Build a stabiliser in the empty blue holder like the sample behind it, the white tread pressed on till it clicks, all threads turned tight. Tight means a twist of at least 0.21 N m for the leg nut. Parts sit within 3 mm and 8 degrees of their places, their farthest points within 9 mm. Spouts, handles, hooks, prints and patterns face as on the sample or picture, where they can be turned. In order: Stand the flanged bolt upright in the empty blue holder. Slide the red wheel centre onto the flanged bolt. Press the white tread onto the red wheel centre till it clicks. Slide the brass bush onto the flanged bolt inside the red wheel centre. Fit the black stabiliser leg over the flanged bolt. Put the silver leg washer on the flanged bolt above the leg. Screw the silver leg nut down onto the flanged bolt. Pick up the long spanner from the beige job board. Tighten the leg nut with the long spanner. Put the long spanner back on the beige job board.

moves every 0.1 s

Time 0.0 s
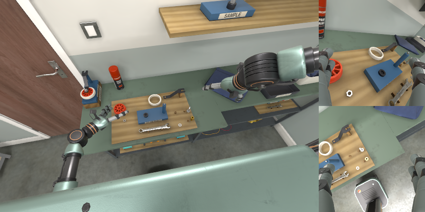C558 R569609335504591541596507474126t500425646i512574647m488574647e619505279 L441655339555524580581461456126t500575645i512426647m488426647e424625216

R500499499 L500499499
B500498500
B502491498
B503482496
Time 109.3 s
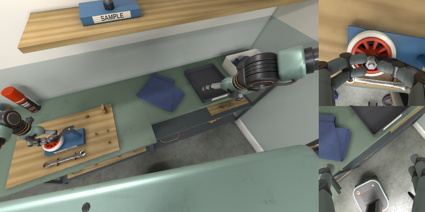C558 R569609335504591541596507474126t500425646i512574647m488574647e619505279 L358663297500600500584500555015t500517629i512485631m488485631e382599221

L500500499500451500500
L500500499500462500500
L501499499500478500500
hold
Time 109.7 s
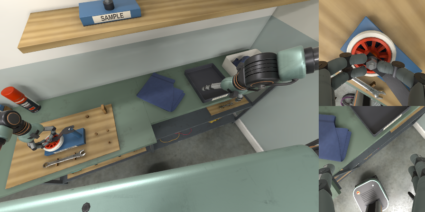C558 R569609335504591541596507474126t500425646i512574647m488574647e619505279 L358663297500600500551500586015t500517629i512485631m488485631e382599222

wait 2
Lt500495500i500505500m500505500
L500499499501501500500
L500499499501502500500t500495500i500505500m500506500
L500499498500502501500t500502500i500505500m500506500
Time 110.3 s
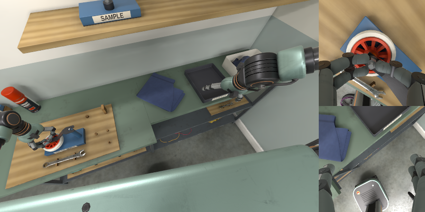C558 R569609335504591541596507474126t500425646i512574647m488574647e619505279 L358663297500600500552500586008t500513630i512488631m488488631e381598221

L500500499500502501500i500505500m500506499
L500500499500504500500i500506499m500507498
L501500500500516500500t500496498i500501499m500502498
L501500500500530500500t500492497i500502498m500502498
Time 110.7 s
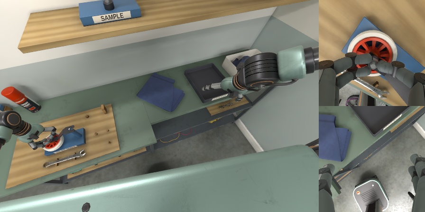C558 R569609335504591541596507474126t500425646i512574647m488574647e619505280 L358663297500600500557500582008t500517630i512492631m488492632e382599221

L501500500500543500500t500490496i500503497m500504497
L501500499500553500500t500492497i500505497
L501500499500557500500m500506496
L500500499500559500500t500494497i500506496
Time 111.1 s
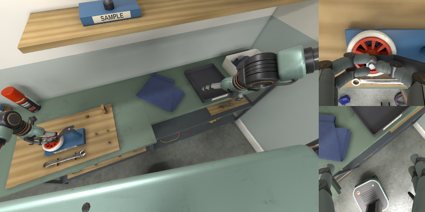C558 R569609335504591541596507474126t500425646i512574647m488574647e619505280 L358663297500600500598500519007t500514629i512490631m488490632e382599221

L500500499500559500500
L500500498500558500500
L500499499500558500500
L500499499500558500500
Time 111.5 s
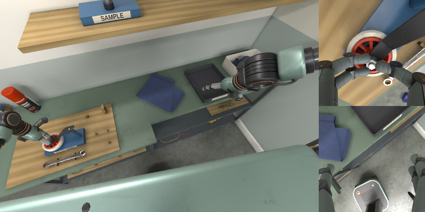C558 R569609335504591541596507474126t500425646i512574647m488574647e619505280 L358663297500600500578500437007t500514629i512490631m488490631e381598221

L500499499500558501500
L500499499500559501500
L500499499500558500500
L500499499500559500500
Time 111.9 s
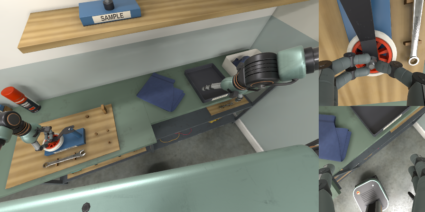C558 R569609335504591541596507474126t500425646i512574647m488574647e619505279 L358663297500600500514500401007t500514629i512490631m488490631e381598221

L500499499500559500500
L500499499500559501500
L500500499500559501500
L500499499500558500500
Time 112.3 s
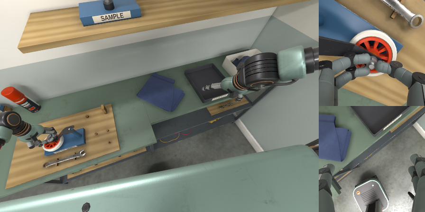C558 R569609335504591541596507474126t500425646i512574647m488574647e619505279 L358664297500600500434500425007t500514629i512490631m488490631e382598221

L500499499500558500500
L500500499500559501500
L501499499500558501500
L501499499500557500500
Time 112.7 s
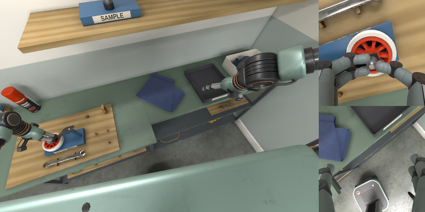C558 R569609335504591541596507474126t500425646i512574647m488574647e619505279 L358664297500600500400500502007t500514629i512490631m488490631e382598221

L500499500500557500500
L500499500500557501500
L501499499500549501500
L501499499500538500500
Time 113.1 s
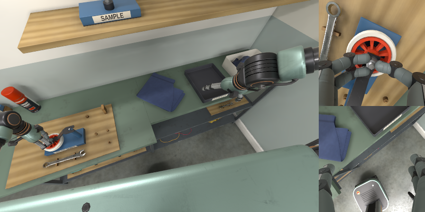C558 R569609335504591541596507474126t500425646i512574647m488574647e619505279 L358664297500600500434500575007t500514629i512490631m488490631e382599221

L500499499500522500500t500495498m500506497
Lt500496498i500505497m500505497
hold
hold
Lt500498499i500503498m500503498
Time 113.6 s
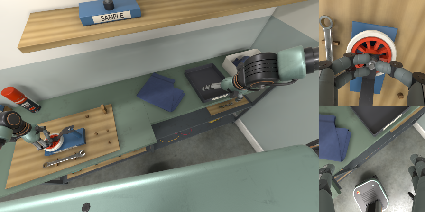C558 R569609335504591541596507474126t500425646i512574647m488574647e619505279 L358664297500600500456500590007t500514629i512490631m488490631e382599221

L501499499500499500500t500499500i500501500m500501500
L501499499500498500500t500501500i500498500m500498500
L500499499500496500500t500503500i500497500m500497500
L500499499500486500500t500504500i500496500m500496500
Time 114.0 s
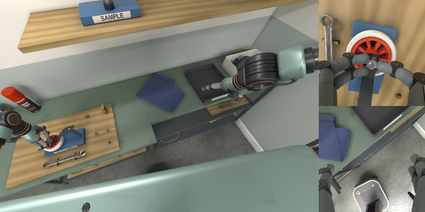C558 R569609335504591541596507474126t500425646i512574647m488574647e619505279 L358664297500600500451500587011t500516630i512488631m488488632e382599221

L501499499500472500500
L501498499500459500500t500501500
L500498499500450500500t500499500i500498500m500498500
L500498499500446500500m500498499
